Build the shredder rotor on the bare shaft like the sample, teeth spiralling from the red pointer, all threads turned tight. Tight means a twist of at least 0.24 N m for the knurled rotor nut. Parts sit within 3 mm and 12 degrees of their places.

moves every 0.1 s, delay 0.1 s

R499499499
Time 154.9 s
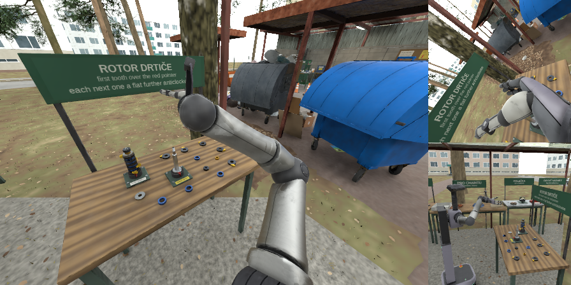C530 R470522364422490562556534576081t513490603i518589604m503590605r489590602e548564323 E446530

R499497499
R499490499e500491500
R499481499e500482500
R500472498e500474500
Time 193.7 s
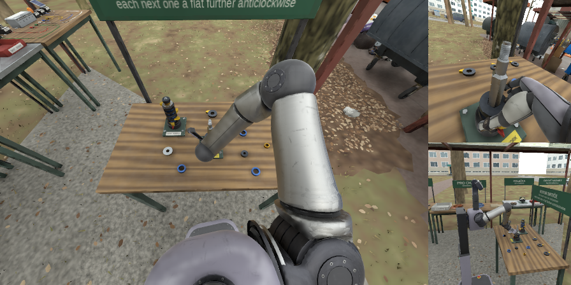C556 R493634348466580550582500557049t513497605i512581605m505536562r492534555e530539309 E489557

R505480478501498500500e512484492
R502480472501497501500t500503500i500497500
R494486467501495501500i500496500
R484494464501493501500t500503500i500496500
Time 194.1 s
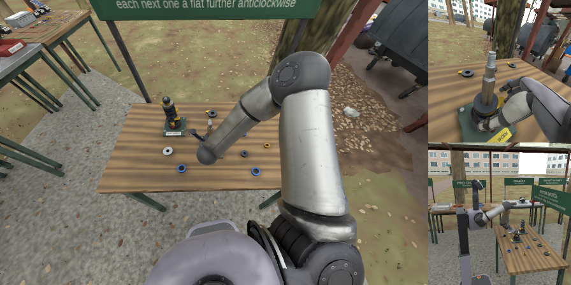C556 R495629342465579550581500558048t513498605i512580606m505536562r492534555e533535307 E489557

R473505458502490501500t500503500i500496500
R465513454502488501500i500496500
R460519451502486502500t500503500
R459521452501485502500
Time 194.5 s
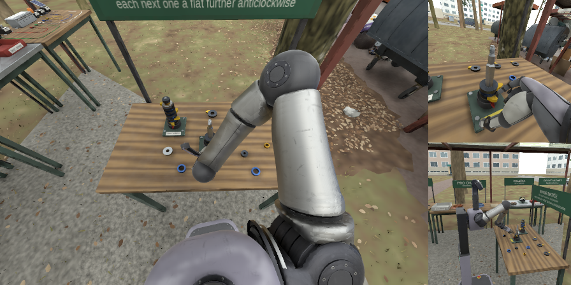C556 R485630326457577547574499568041t513502605i512574606m505536562r492534555e522538307 E489557

R462523457501486502500t500502500
R466522467501488502500i500497500
R472521480501491501500t500507500i501491500m500500498r500500499
R479517492t500499500i500499500m500500501r500500501
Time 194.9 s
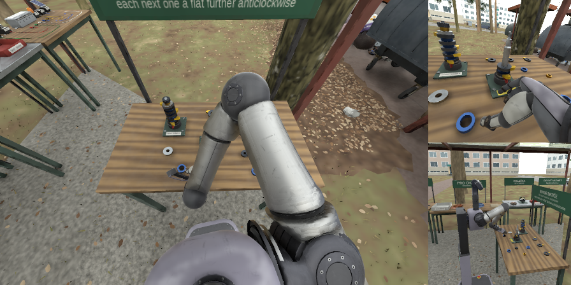C556 R472637312449576541562500579037t513504605i512572606m505536562r492534555e508548307 E489557

R488511498500497500500t500500499i500504500m500500501
R495505500r500500501
hold
hold
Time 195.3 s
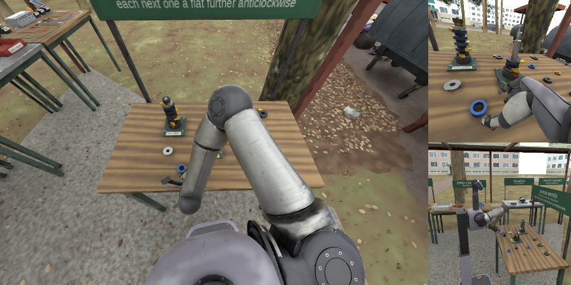C556 R468641311447575539559500581037t513506604i513573606m505536562r492534556e505550306 E489557

hold
R495506503t500503501
R490513506t500508500i500495500m500500498r500500498e500517505
R485521510t500502501i500498500m500501500r500500499e501527508
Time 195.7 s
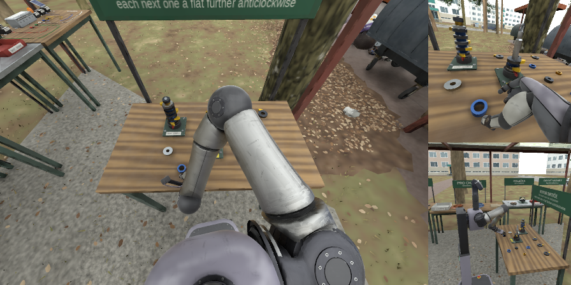C556 R466643312447576539559500581034t513508605i513573606m505536562r492534556e504552307 E489557

R482525513t500502500i500498500m500501500e498530506
R483524512t500498500m500500501r500500501e499529505
R486519509500500501500t500502500i500497500e504526506
R492511505t500504500i500496500e507518506
